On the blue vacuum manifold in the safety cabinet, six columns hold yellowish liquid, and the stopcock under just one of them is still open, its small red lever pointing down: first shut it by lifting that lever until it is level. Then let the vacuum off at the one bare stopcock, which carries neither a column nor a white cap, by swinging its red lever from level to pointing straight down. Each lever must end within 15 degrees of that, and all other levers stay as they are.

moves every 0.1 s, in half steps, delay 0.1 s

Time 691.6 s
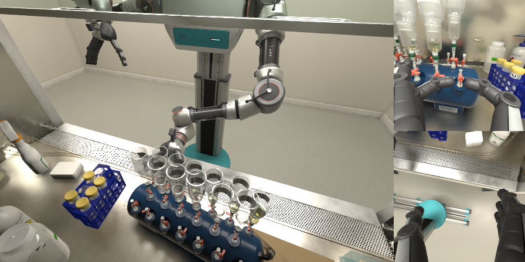C539 R403563442495593463400498508126t500425645i523574647m500574647r477574647e361531530 L470615336467500406406502533017t500518629i523410639m500484631r477409638e564575384

L530470558506500515500i500489492r500490493
L534466565506498521500i500493495r500493494e539506506
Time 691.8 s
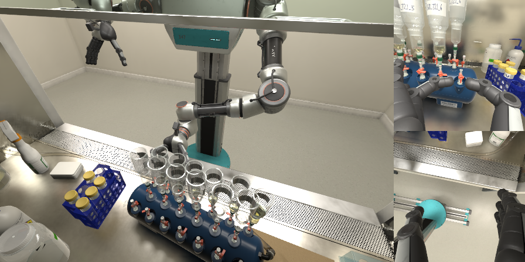C539 R403563442495593463400498508126t500425645i523574647m500574647r477574647e361531530 L473612342467500406406496533018t500518629i523402633m500483631r477401632e569576384

L533468561505500522500i500496497e532506506
L525474552505500519500i500498498r500498498e528508507
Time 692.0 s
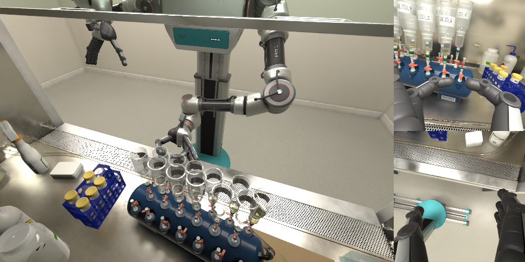C539 R403563442495593463400498508126t500425645i523574647m500574647r477574647e361531530 L477608350467500406406488533018t500519629i523399630m500483631r477400632e573576385

L513486529r500496496
L504494508r500496496
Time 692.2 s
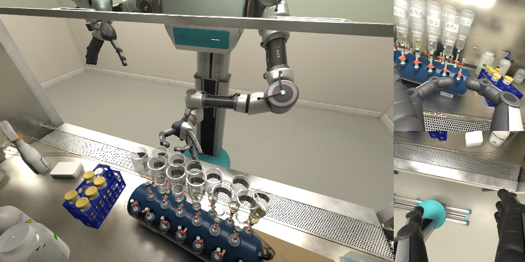C539 R403563442495593463400498508126t500425645i523574647m500574647r477574647e361531530 L479606353467500406407483532018t500519629i523398630m500483631r477401632e575577385

L500500500499500502500r500496496
hold
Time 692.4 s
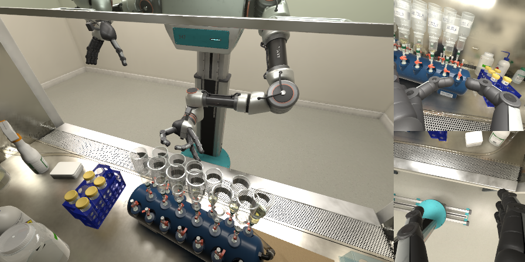C539 R403563442495593463400498508126t500425645i523574647m500574647r477574647e361530530 L479606353467500406407483533018t500519629i523398629m500483631r477401632e575577385

Lr500496496
hold
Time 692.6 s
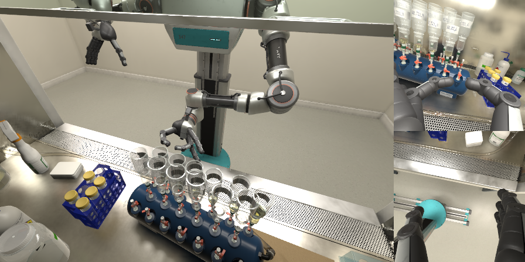C539 R403563442495593463400498508126t500425645i523574647m500574647r477574647e361530530 L479606353467499406407483533018t500519629i523398629m500483631r477401632e575577385

hold
L500502500
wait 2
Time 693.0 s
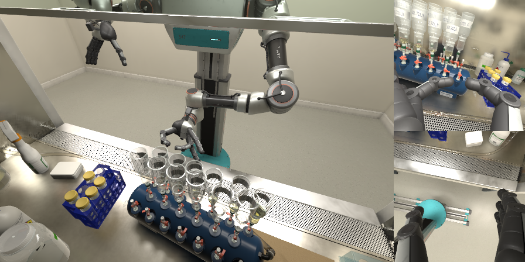C539 R403563442495593463400498508126t500425645i523574647m500574647r477574647e361530530 L479607353467499406407483533018t500519629i523398629m500483631r477401632e575577386

hold
hold
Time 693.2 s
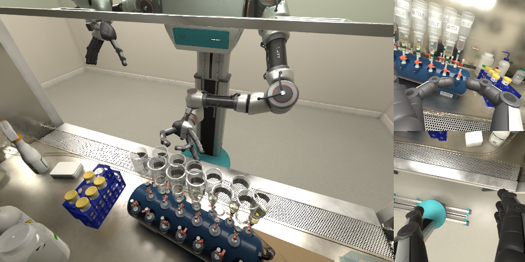C539 R403563442495593463400498508126t500425645i523574647m500574647r477574647e361530530 L479607353467499406407483533018t500519629i523398629m500483631r477401632e575577386

hold
hold
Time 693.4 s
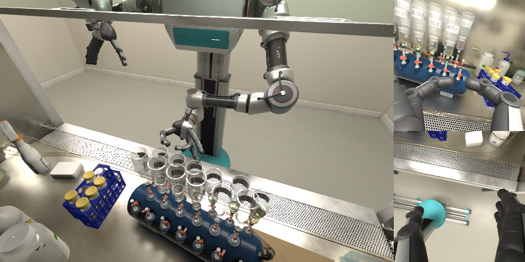C539 R403563442495593463400498508126t500425645i523574647m500574647r477574647e361530530 L479607353467499406407483533018t500519629i523398629m500483631r477401632e575577386

hold
hold
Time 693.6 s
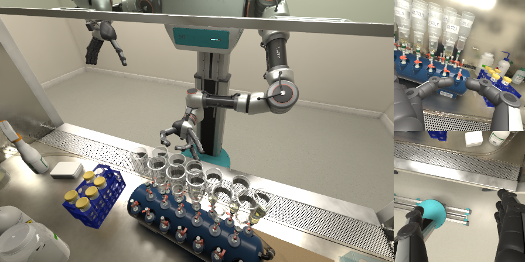C539 R403563442495593463400498508126t500425645i523574647m500574647r477574647e361530530 L479607353467499406407483533018t500519629i523398629m500483631r477401632e575577386

hold
hold
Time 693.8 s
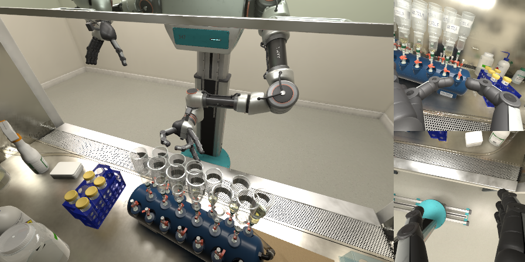C539 R403563442495593463400498508126t500425645i523574647m500574647r477574647e361530530 L479607353467499406407483533018t500519629i523398629m500483631r477401632e575577386

done
